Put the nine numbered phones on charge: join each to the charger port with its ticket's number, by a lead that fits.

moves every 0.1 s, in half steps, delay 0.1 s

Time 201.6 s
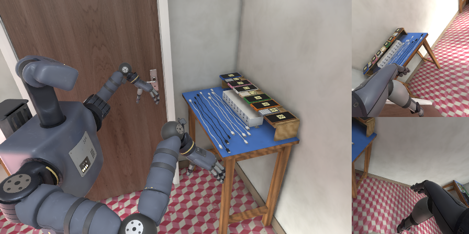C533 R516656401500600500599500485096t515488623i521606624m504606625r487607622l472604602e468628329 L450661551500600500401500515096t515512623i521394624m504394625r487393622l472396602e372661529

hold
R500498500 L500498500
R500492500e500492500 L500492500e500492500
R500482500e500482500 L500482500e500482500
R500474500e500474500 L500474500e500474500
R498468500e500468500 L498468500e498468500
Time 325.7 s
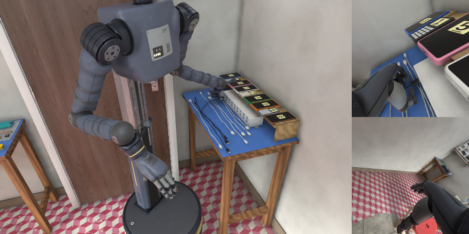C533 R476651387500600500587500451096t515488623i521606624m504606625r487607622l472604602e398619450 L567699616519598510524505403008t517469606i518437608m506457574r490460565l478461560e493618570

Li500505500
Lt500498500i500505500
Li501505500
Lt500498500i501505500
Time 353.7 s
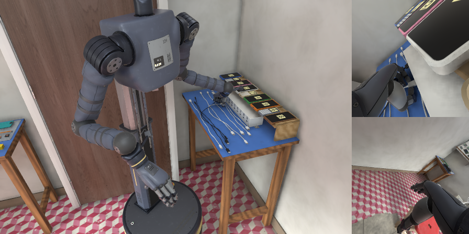C533 R476661387500600500587500451096t515488623i521606624m504606625r487607622l472604602e398629449 L568704604499600507520507402004t517467606i518440608m506457574r490460566l479461559e499627573

Li501507497m500500497r500500497l501500497
Lm500500497r500500497l500500498
Lm500500497r500500497l500500498
Lt500493498i501507497m500500497r500500497l500500498
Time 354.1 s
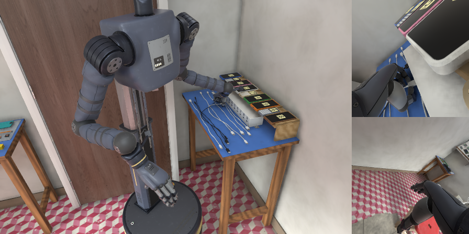C533 R476661387500600500587500451096t515488623i521606624m504606625r487607622l472604602e398629449 L568704604498600507520507402002t518466605i518441607m506457570r490460562l479461556e499627573

L500500500t501492497i502509496m500500497r500500497l500499498
L500492500t502486494i503514493m500500497l500499498
L498482502502498498500t502485493i503515492m500500497r500499498l500499498
L496478501510498494500t502485492
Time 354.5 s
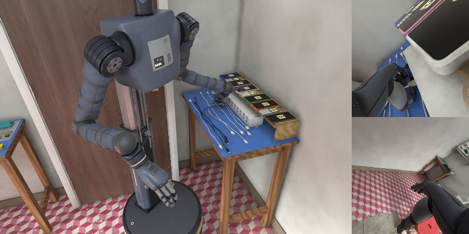C533 R477661387500600500587500451096t515488623i521606624m504606625r487607622l472604602e398629449 L568703604498600507520507402001t518465605i518441607m506457566r490460558l479460553e498627573

L492482500515496489500i503515491m500499498l500499499
L487484501515496489500r499499499l500499499
L487484505512498492500m500499499
L493490505505500495500
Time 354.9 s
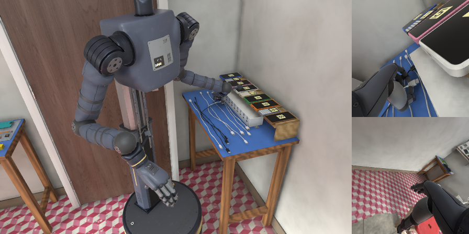C533 R476661387500600500587500451096t515488623i521606624m504606625r487607622l472604602e398629449 L566699605505599516523515404002t518465605i519441607m506456563r490459557l478458551e494627572

L503496505r500499499
L507498506
L507500504
hold
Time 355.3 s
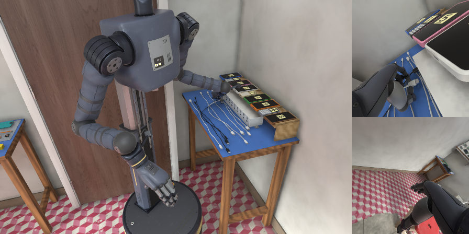C533 R477661387500600500587500451096t515488623i521606624m504606625r487607622l472604602e398629449 L567698606506598518523516404002t518465605i519441608m506455563r490458556l478458551e494627572

hold
hold
L504500501493490503500
L512502503489482506500
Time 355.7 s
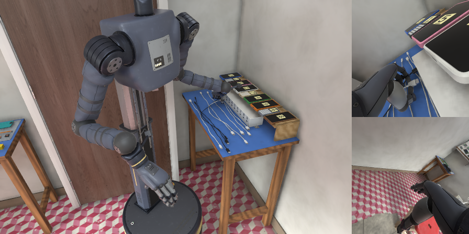C533 R476661387500600500587500451096t515488623i521606624m504606625r487607622l472604602e398629449 L567698606506598517523516404002t518465605i519441608m506455563r490458556l478458551e494627572

L516502503487482505500
L516502503491488504500
L512500503495494503500
L510500502
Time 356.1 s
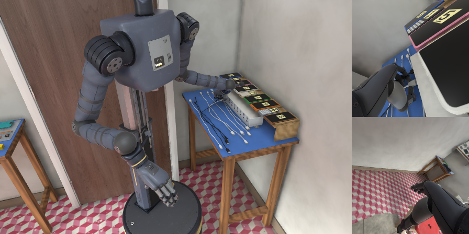C533 R477661387500600500587500451096t515488623i521606624m504606625r487607622l472604602e398629449 L570699606501600510534509406002t518465605i519441608m506455563r490458556l478458551e501628571

L506500501500496500500
L506498501500494500500
L508498502500494500500
L510500502500492500500
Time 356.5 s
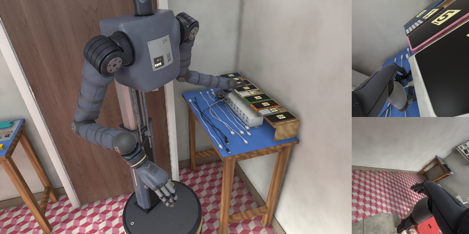C533 R476661387500600500587500451096t515488623i521606624m504606625r487607622l472604602e398629449 L571699607500600509537509407002t517465605i519441608m506455563r490458556l478458551e503629571

L510500502500492500500
L510500502500494500500
L510500502500496500500
hold
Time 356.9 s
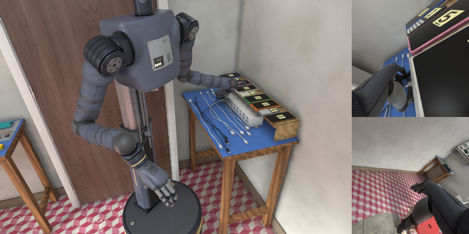C533 R476661387500600500587500451096t515488623i521606624m504606625r487607622l472604602e398629449 L571699607499600509541509409001t516464605i519441608m506455563r490458556l478458551e505629570

hold
L508498502495500497500e502496509
L510498502489498495500
L509498504487498495500t505486493r500499500
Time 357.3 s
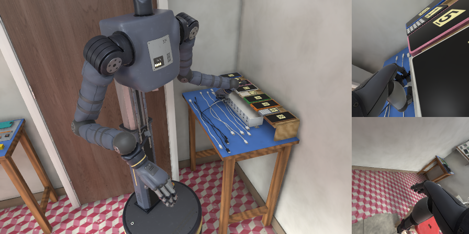C533 R476661387500600500587500451096t515488623i521606624m504606625r487607622l472604602e398629449 L571699607500600507543506410001t516464605i519441608m506455563r490458556l478458551e505629571

L509500504488500497500
L510500502502500500500
L510502502518498504500
L510502502525498506500
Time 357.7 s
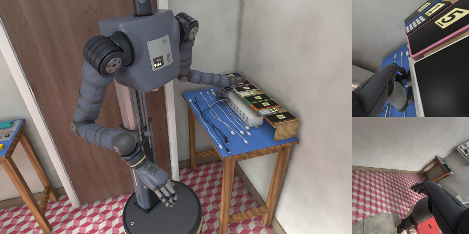C533 R476661387500600500587500451096t515488623i521606624m504606625r487607622l472604602e398629449 L572699607501600504544504410001t516464605i519441608m506455563r490457556l478458551e506629570

L510500502525500506500
L510498502510500502500
L512498503494498499500
L511498505488498497500
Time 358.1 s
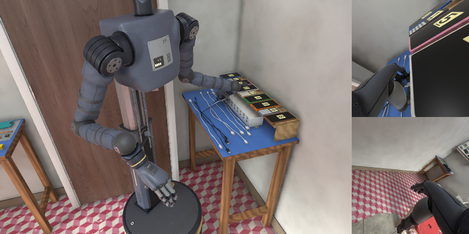C533 R476661387500600500587500451096t515488623i521606624m504606625r487607622l472604602e398629449 L572699607498599515545515412001t516464605i519441608m506455563r490457556l478458551e508630569

L511498505489498495500t506485493
hold
hold
L510500502500502500500
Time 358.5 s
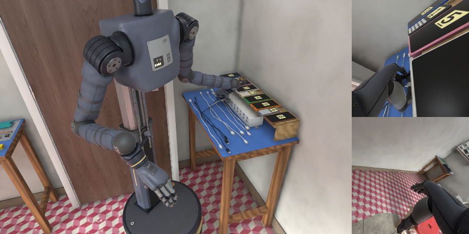C533 R476661387500600500587500451096t515488623i521606624m504606625r487607622l472604602e398629449 L572699607500600509546508412001t516464605i519441608m506455563r490457556l478458551e507630569

hold
L511500505500500500500t507483491i503517490
L513500505500498500500t507482489i503518488
L515498505500494500500t507481489
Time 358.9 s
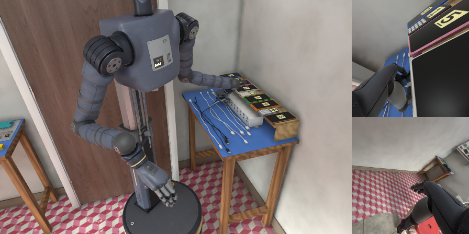C533 R476661387500600500587500451096t515488623i521606624m504606625r487607622l472604602e398629449 L572699607499600509546508412001t516464605i518441608m506455563r490457556l478458551e508630569

L515498505
hold
hold
L507498504t504490496i502510495
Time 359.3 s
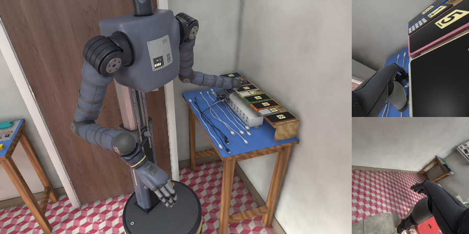C533 R476661387500600500587500451096t515488623i521606624m504606625r487607622l472604602e398629449 L572699607499600509549509413001t516464605i518441607m506455563r490457556l478458551e509630569

L503498503t501500500i500501500
L502500502t500501500i500499500
L500500502500502500500t500502500i500498499
L490500500501508496500t501504500i500497499
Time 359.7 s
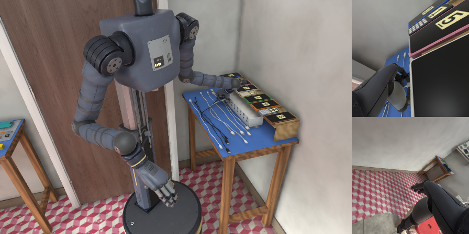C533 R476661387500600500587500451096t515488623i521606624m504606625r487607622l472604602e398629449 L572699607499600509548508413003t515466606i518440608m506455563r490457556l478458551e508630569

L480502496502514490500
L480502496503522486500t500502499
L488500497503526484500t501500500m500501503r500502502l500501502e443486516
L492500500504528482500m500501507r500503504l500501503
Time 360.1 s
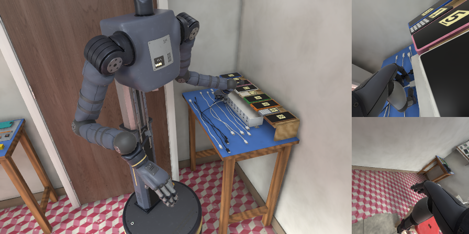C533 R476661387500600500587500451096t515488623i521606624m504606625r487607622l472604602e398629449 L570699606508599511538507408009t516469605i518437607m506455563r490457556l478458551e497628571

L494502501503526484500t502500501i500499500m500502507r500502507l501503504
L496502499500516490500t501501501m500500506l501501505
Lm500500504r500500504
Lm500499503r500500502l500500503
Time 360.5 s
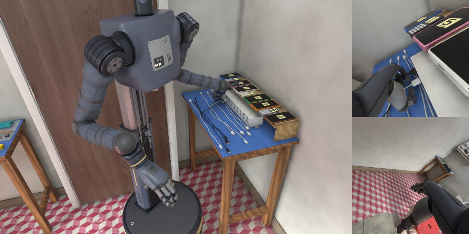C533 R476661387500600500587500451096t515488623i521606624m504606625r487607622l472604602e398629449 L569699606519598510524505403009t517470606i518436608m506457571r490460563l479461556e490626572

Lr500500502
Lt500496500i500504500m500500501r500500502l500500502
Lt500495500i500505500m500500501
Li500505500
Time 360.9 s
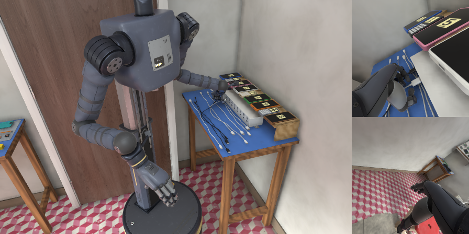C533 R477661387500600500587500451096t515488623i521606624m504606625r487607622l472604602e398629449 L569699606519598510524505403006t517468606i518437608m506457574r490460566l478461559e490626572

Li500505500
Li500505500
Lt500499500i500505500
Lt500498500i500505500
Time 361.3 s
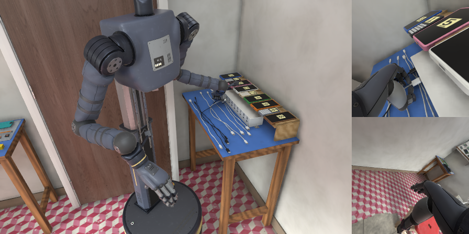C533 R476661387500600500587500451096t515488623i521606624m504606625r487607622l472604602e398629449 L569699606519598510524505403000t517465606i519444608m506457574r490460566l478461559e490626572

Lt501497500i501505500
Lt501497500i501505499
Lt500497500i501505499
Lt500495499i501505498
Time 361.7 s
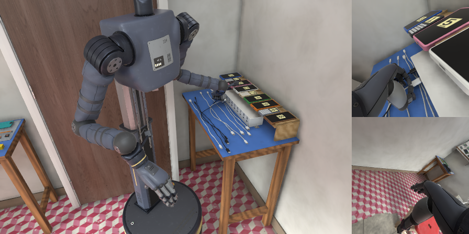C533 R476661387500600500587500451096t515488623i521606624m504606625r487607622l472604602e398629449 L569699606519598510524505403000t518463607i519448608m506457574r490460566l478461559e490626572

L502500500
Lt500499499i500501499
Lt502490494i502510493m500500498r500500498l501500499
Lt502483488i503516487m500500497r500500497l501500497
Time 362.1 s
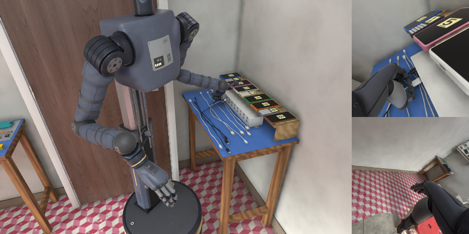C533 R476661387500600500587500451096t515488623i521606624m504606625r487607622l472604602e398629449 L569699606519598510524505403000t517461607i519450608m506456574r490460566l479461559e490626572

Lt502484490i503514489m500500497
Li503513491m500500497r500500497l501500497
Lt502484490i503514489m500500497r500500497
Lt503481488i504517487m500500497r500500497l500500498
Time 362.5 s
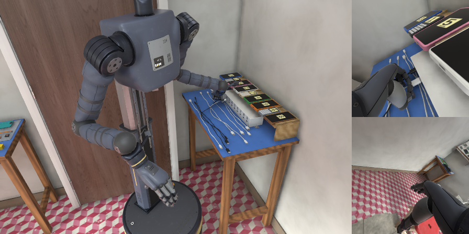C533 R476661387500600500587500451096t515488623i521606624m504606625r487607622l472604602e398629449 L569699606519598510524505403000t517460606i520451607m506456570r490460562l479460556e490626572

Lm500500497r500500497l500500498
L502500500t503484490i503515489m500500497l500500498
L506500501500496500500t503481487i504517486m500500497r500499497l500499498
L510500500500494500500t504478484i505520483m500500497l500499498
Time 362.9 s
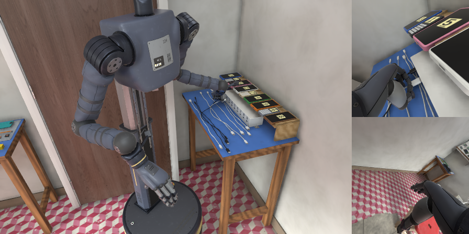C533 R476661387500600500587500451096t515488623i521606624m504606625r487607622l472604602e398629449 L569699606519598510525505403000t517459606i520451607m507456566r490460559l479460553e490626572

L512498501500492500500t505476481i506522480
L514498501500492500500t506474479i506524478m500499498r499499499l500499499
L518500502500492498500t507472476i507526474l500499499
L520500502500494498500r500499499
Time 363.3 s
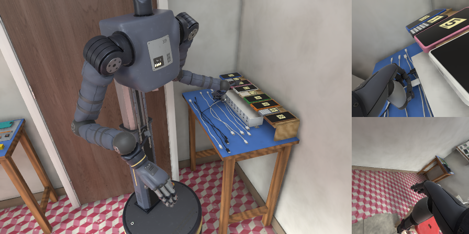C533 R476661387500600500587500451096t515488623i521606624m504606625r487607622l472604602e398629449 L569699607518598511532505405000t516458605i520450607m507455563r490458557l478459551e493628571

L524498501500494500500r500499499
L527498500500494500500
L529500500500494498500r500499499
R504500501 L531498501500494498500
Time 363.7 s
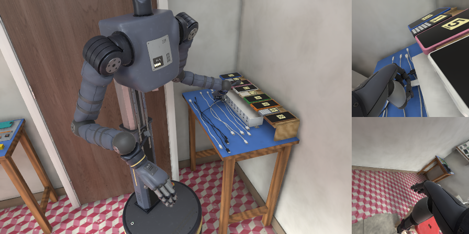C533 R476661387500600500587500451096t515488623i521606624m504606625r487607622l472604602e398629449 L570699607517598513537506407000t515456605i519450607m507455563r490458556l478458551e495629570

L533498501500494500500
L530498503500496500500
L530498503500498498500
L530498505
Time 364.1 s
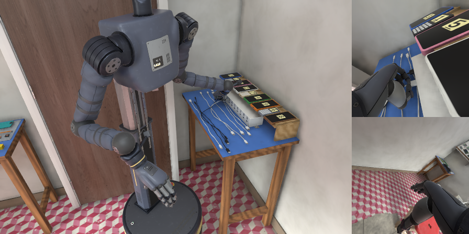C533 R476661387500600500587500451096t515488623i521606624m504606625r487607622l472604602e398629450 L571699606516598514541506409000t515456605i519450607m507455563r490457556l478458551e498630569

hold
hold
L512498501t508474477
L497498497t506481485i505520483m500500502r500501502l500501501
L493500496500504500500t504497497i501502496m500500504r500502507l501501503
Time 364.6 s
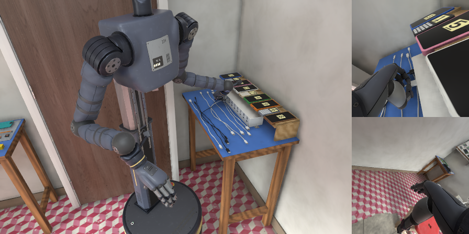C533 R476661387500600500587500451096t515488623i521606624m504606625r487607622l472604602e398629450 L571699606517597514541506409000t515456605i519450607m507455563r490457556l478458551e496629568

L493498496500504502500t502511501i498489500m500502508r500502506l501502507
L489494495500508502500t502514503i498486501m500501509l500501504
R498500498 L482488496500510502500t502515504i498486502r500500502
R500500500 L482478498t501506501i499492501m500500502r500500502l500500502e474486517
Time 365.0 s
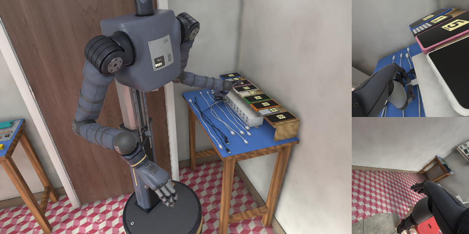C533 R476661387500600500587500451096t515488623i521606624m504606625r487607622l472604602e398629450 L569698605517598513536506407005t517467607i518438607m507457572r490460562l478460556e493628569

L487468501498496500500t500500499i500499500m500500501e485484523
L493464503496480499500i500502500r500500502e503494513
L497468503494468501500i500503500r500500502l500500501
L497476512494464501500l500500501
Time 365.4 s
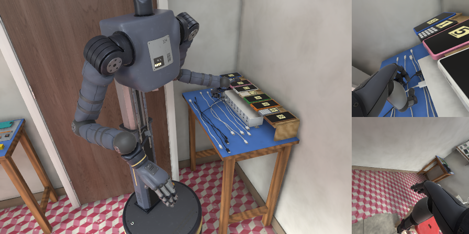C533 R476661387500600500587500451096t515488623i521606624m504606625r487607622l472604602e398630449 L567693606517598512540504409009t518470607i518435608m507457574r490460564l478461558e491626572

L495484521494464501500
L494490529493464503500
L493494531491462502500
L495494534492462500500
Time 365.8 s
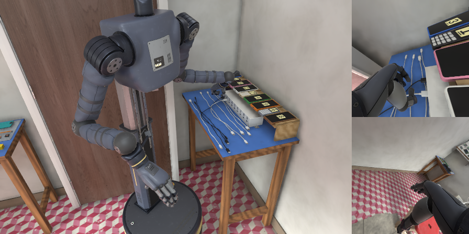C533 R477661387500600500587500451096t515488623i521606624m504606625r487607622l472604602e398630449 L566689610513598511563501422008t518469606i518436608m507457574r490460566l478461559e497629570

L495496532494464501500
L495496532494464501500e539496509
L495496532494464501500
L495496534494464501500
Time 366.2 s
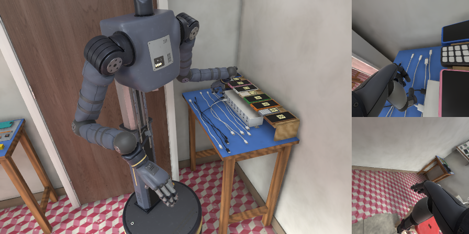C533 R477661387500600500587500451096t515488623i521606624m504606625r487607622l472604602e398629449 L564688616510599509582497442008t518469606i518436608m507457574r490460566l478461559e505629570

L495496532494464501500
L495496532494462501500
L495496532493462503500
L495498532494464501500
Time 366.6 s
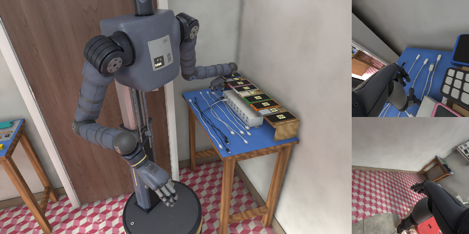C533 R477661387500600500587500451096t515488623i521606624m504606625r487607622l472604602e398629450 L563687623508599507594495467008t518469606i518436608m507457574r490460566l478461559e514628572

L495496532494464501500
L493496533494464501500
L495496534494464501500
L494498536494470501500
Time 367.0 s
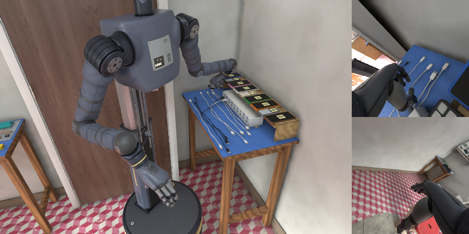C533 R477661387500600500587500451096t515488623i521606624m504606625r487607622l472604602e398629450 L562687631506600503600494497008t518469606i518436608m507457574r490460566l478461559e526622578

L494496536496480501500
L493496531498490500500
L494496525500496500500
L497498516
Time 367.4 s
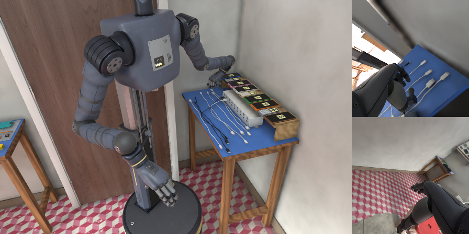C533 R477661387500600500587500451096t515488623i521606624m504606625r487607622l472604602e398629450 L561686638505600501599495510008t518469606i518436608m507457574r490460566l478461559e532616583

hold
hold
hold
R498504500 L500504500
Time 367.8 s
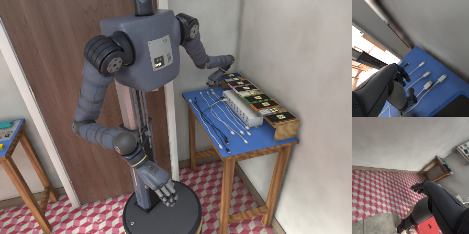C533 R477661387500600500587500451096t515488623i521606624m504606625r487607622l472604602e398629450 L560686639505600501599495510008t518469606i518436608m507457574r490460566l478461559e532615583

R498518500e500518500 L500518500e498518502
R500534500e500536500 L500534500e496536501
R500544500e500546498 L498544500e496546501
R500540500e500544498 L500538500e498544500
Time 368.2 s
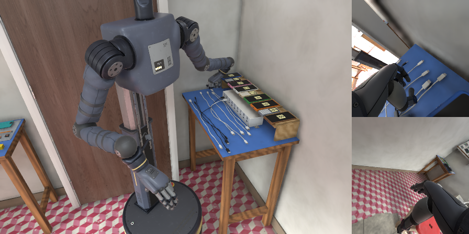C533 R476666387500600500587500451096t515488623i521606624m504606625r487607622l472604602e398633450 L560691639505600501599495510008t518469606i518436608m507457574r490460566l478461559e532619583

R500528500e500532498 L500528500e498534500
hold
hold
hold
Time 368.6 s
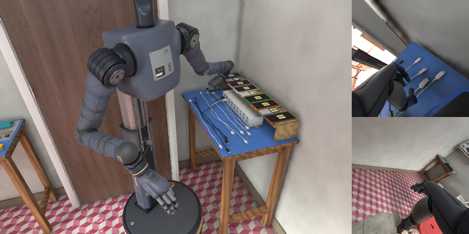C533 R477670387500600500587500451096t515488623i521606624m504606625r487607622l472604602e398639449 L560696639505600501599495510008t518469606i518436608m507457574r490460566l478461559e532626584

R500502500
hold
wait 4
L503510515501492496500
L504522528502486492500
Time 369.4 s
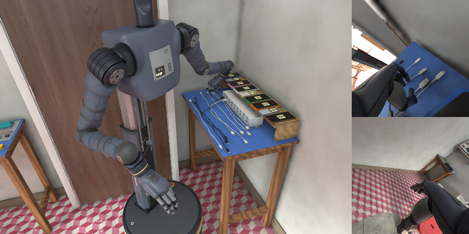C533 R476671387500600500587500451096t515488623i521606624m504606625r487607622l472604602e398639449 L560696639505600501599495511008t518469606i518436608m507457574r490460566l478461559e533624584

L504528528500486492500
R500500500 L502528519499490494500
L500520510500494498500
L498510502e540452513
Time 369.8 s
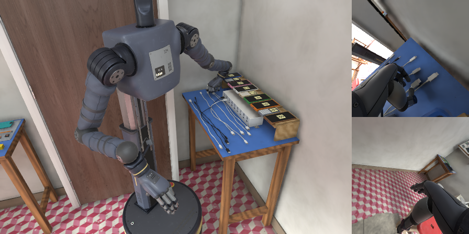C533 R477671387500600500587500451096t515488623i521606624m504606625r487607622l472604602e398639449 L561702644511599502597489520008t518469606i518436608m507457574r490460566l478461559e544613589

Le519476506
L498502498500500500500
hold
hold
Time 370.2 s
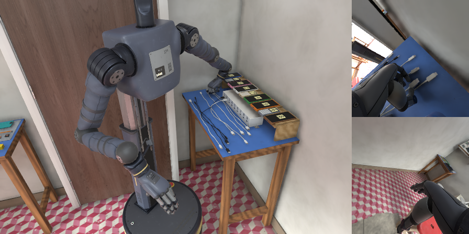C533 R476671387500600500587500451096t515488623i521606624m504606625r487607622l472604602e398640449 L561703644510599502597490520008t518469606i518436608m507457574r490460566l478461559e546610590

L500500502500506500500t500499500e468538487
L498500500500512498500t500497499i501504498e449560482
L493502496500512500500t500499500i500501500
L493500496t500496498i501505498m500500499r500500499l501500499
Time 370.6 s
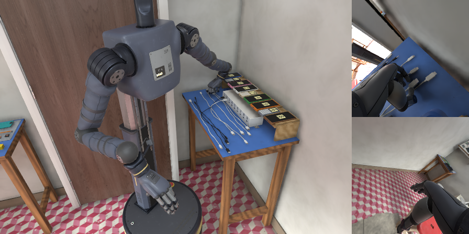C533 R477671387500600500587500451096t515488623i521606624m504606625r487607622l472604602e398639449 L561703644511599502598489515005t518468606i518438607m507457574r490460566l478461559e540617588

L489500495499504504500t500501500i500500501m499500500r500500501l501500500
L483502492498504510500t500501501r500500501
L479500491499506512500
L475502490499510514500
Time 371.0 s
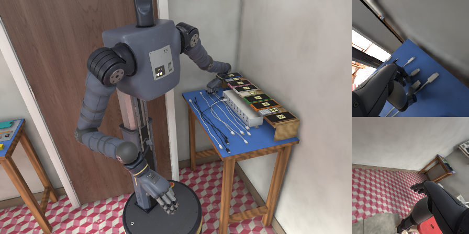C533 R476671387500600500587500451096t515488623i521606624m504606625r487607622l472604602e398639449 L558703643507600501599493512005t518467606i518439608m506457574r490460566l479461559e538619587

L474504490499514514500
L475504490499514514500
L481504492499510512500
L489504495
